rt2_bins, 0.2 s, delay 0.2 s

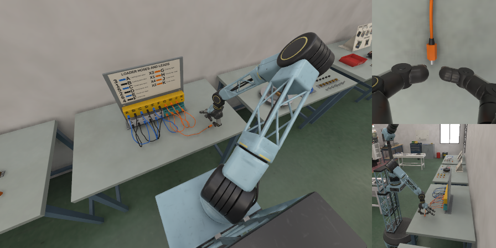R 572 -309 47, 7 1 -100, 99 13 7, 14, tips 0 -20 158, 30 125 157, 0 18 160, -30 121 160. Base. Camera 9 171 914, 57 -25 -78, -41 -91 0

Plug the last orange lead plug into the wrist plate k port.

0 126 136 136 122 127 130 231 128 128 128 128 128 128 128 128 128 128 127 129 128 128 128
